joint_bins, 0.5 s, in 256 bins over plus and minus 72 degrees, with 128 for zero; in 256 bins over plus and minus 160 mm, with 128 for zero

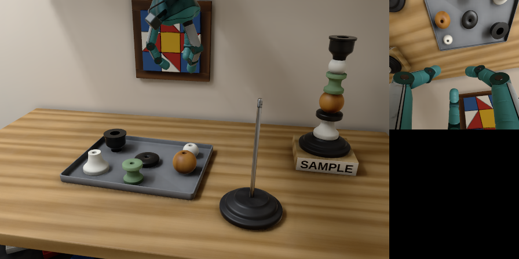R joints -12 63 31 -32 -109 -48, 674 60 1085, 25 -1 -97, 52 84 13, 50, tips 0 -36 153, 28 16 153, -28 16 153. Torso joints 817. Base. Camera -19 -210 1249, 87 30 -40, 33 -95 1

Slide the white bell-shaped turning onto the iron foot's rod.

101 105 154 114 137 109 74 128 132 127 128 129 128 128 129 128 128 128 128 128
